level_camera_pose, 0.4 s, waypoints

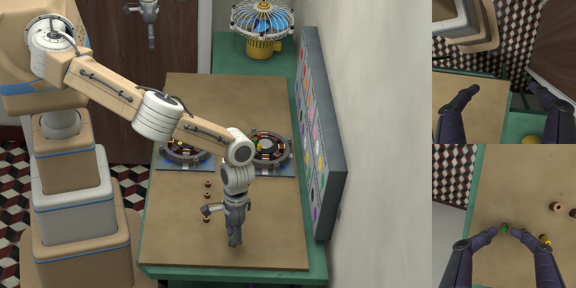R 77 1183 969, 0 100 0, -24 0 97, 21, tips 0 -19 146, 0 19 146. L -195 1063 1732, 0 100 0, -15 0 99, 89, tips 0 53 146, 0 -52 147. Base. Camera 2049, 2 66 75, 100 -3 0
R519796492500600500476500597021t500500500i500500500 L451766683500600500485500599089t500500500i500500500 B500500500

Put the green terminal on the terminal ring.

R519798492500600500476500597021i500501500 Lt500501500
